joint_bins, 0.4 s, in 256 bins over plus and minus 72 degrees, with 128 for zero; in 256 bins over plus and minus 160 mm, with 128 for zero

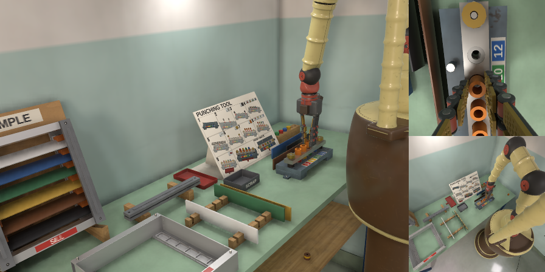R joints 1 23 46 96 0 15 -112, 490 -10 924, -1 0 -100, -94 -35 1, 23. Torso joints 416. Base. Camera -640 997 1483, 86 -40 -33, -44 -89 -7

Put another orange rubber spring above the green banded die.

128 129 128 127 128 127 128 41 128 128 128 128
